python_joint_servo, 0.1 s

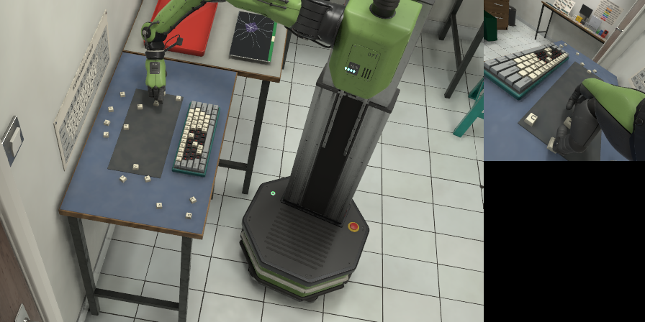R joints -62 73 55 54 57, 136 -600 26, -3 11 -99, 92 39 1, 21, tips 17 22 107, 17 72 108, 7 43 74, -10 40 66. Torso joints 764. Base. Camera 1380 78 1517, -59 -17 -79, -40 91 10
arm.servo_j([-1.081, 1.282, 0.957, 0.951, 1.002])
arm.gripper.move(0.021)
arm.move_thumb(0.017, 0.022, 0.107)
arm.move_index(0.017, 0.072, 0.108)
arm.move_middle(0.007, 0.043, 0.074)
arm.move_ring(-0.010, 0.040, 0.066)
torso.move(0.764)
base.move(0.000, 0.000, 0.000)

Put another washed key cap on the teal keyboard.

arm.servo_j([-1.059, 1.216, 0.888, 0.961, 0.931])
arm.move_ring(-0.010, 0.041, 0.065)
